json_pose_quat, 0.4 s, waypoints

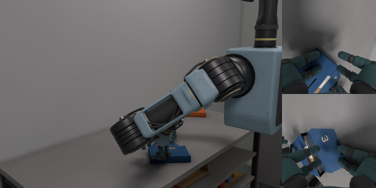R 508 -89 15, -17 56 -81, 25 -77 -59, 35, tips 19 -26 111, 19 25 110, -19 27 112, -19 -26 111. L 445 89 34, 53 5 -85, 84 10 53, 36, tips 19 26 110, 19 -26 111, -19 -24 108, -19 26 111. Base. Camera -268 865 496, 68 -70 -20, -72 -70 -1
{"right": {"position": [0.508, -0.089, 0.015], "rotation": [0.305, -0.940, -0.146, 0.042], "gripper": 0.035, "thumb": [0.019, -0.026, 0.111], "index": [0.019, 0.025, 0.110], "middle": [-0.019, 0.027, 0.112], "ring": [-0.019, -0.026, 0.111]}, "left": {"position": [0.445, 0.089, 0.034], "rotation": [0.187, 0.638, 0.719, 0.201], "gripper": 0.036, "thumb": [0.019, 0.026, 0.110], "index": [0.019, -0.026, 0.111], "middle": [-0.019, -0.024, 0.108], "ring": [-0.019, 0.026, 0.111]}, "base": [0.000, 0.000, 0.000]}

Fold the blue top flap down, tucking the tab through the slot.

{"right": {"position": [0.505, -0.083, 0.008], "rotation": [0.212, -0.965, -0.144, 0.060], "gripper": 0.036, "index": [0.019, 0.028, 0.111], "middle": [-0.019, 0.027, 0.111], "ring": [-0.019, -0.026, 0.110]}, "left": {"position": [0.447, 0.090, 0.024], "rotation": [0.186, 0.637, 0.718, 0.212], "index": [0.019, -0.027, 0.110], "middle": [-0.019, -0.053, 0.116]}}
